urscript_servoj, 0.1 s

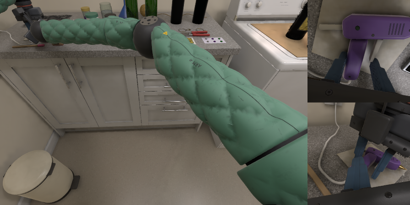R joints 94 -20 -101 50 27 -24 -130, 929 581 206, 68 69 -24, 71 -55 44, 0. L joints 92 45 -79 51 84 -103 17, 972 591 174, -7 -1 -100, 20 -98 0, 44. Torso joints 505. Camera 144 5 502, 67 -4 -74, -5 -100 1
servoj([1.6381, -0.3556, -1.7589, 0.8669, 0.4767, -0.4234, -2.2614]) # right
rq_move(255) # right
servoj([1.5996, 0.7791, -1.3793, 0.8862, 1.4601, -1.8045, 0.3017]) # left
rq_move(153) # left
set_torso([0.505])

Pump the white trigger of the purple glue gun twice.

servoj([1.6799, -0.2729, -1.7358, 1.0381, 0.4648, -0.5075, -2.2305]) # right
servoj([1.5989, 0.7791, -1.3790, 0.8866, 1.4603, -1.8036, 0.3029]) # left
rq_move(158) # left
